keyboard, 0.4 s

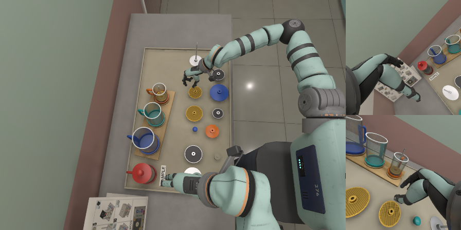R 21 862 437, -9 94 -32, -96 0 28, 13, tips 13 21 104, 13 57 105, 6 37 62. L -3 543 4, 0 100 0, 100 0 -7, 81, tips 13 10 103, 18 -89 104, 3 -90 105. Base. Camera 1854, -6 95 32, 100 7 0

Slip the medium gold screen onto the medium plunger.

R> d26 f51 w4 k4 q2 j1 z2 thumb 0 -1 0 index 0 1 0
